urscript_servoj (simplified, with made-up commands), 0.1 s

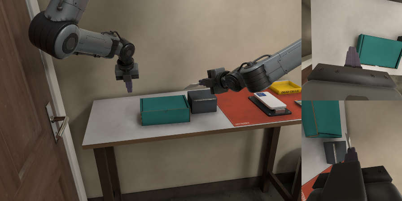R joints -16 25 -73 92 55 1 -71, 259 -44 181, 89 29 -35, 34 9 94, 0. L joints -21 36 -18 110 -26 -55 -125, 335 266 158, 34 -3 -94, -9 -100 0, 0. Torso joints 752. Base. Camera -668 272 565, 90 -9 -43, -13 -99 -7
right: servoj([-0.2805, 0.4401, -1.2681, 1.6063, 0.9583, 0.0259, -1.2478])
right: rq_move(255)
left: servoj([-0.3582, 0.6227, -0.3064, 1.9140, -0.4520, -0.9600, -2.1890])
left: rq_move(255)
set_torso([0.752])
set_base([0.000, 0.000, 0.0000])

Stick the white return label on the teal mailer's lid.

right: servoj([-0.1579, 0.5335, -1.3202, 1.6380, 0.7472, 0.0288, -1.2299])
set_base([0.000, 0.000, -0.0002])
